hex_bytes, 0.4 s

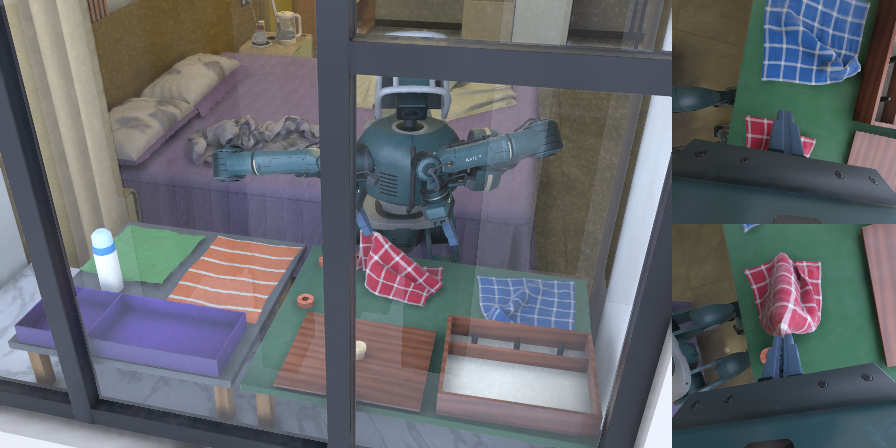R 67 913 1519, 41 90 -10, -24 0 -97, 2. L 278 913 1466, 36 93 -10, -25 0 -97, 0. Base. Camera 1053, -1 51 86, 100 1 0

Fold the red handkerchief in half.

8217F27AC80F8017DEF3E81A7DB7B780280F7E1FFF800800800
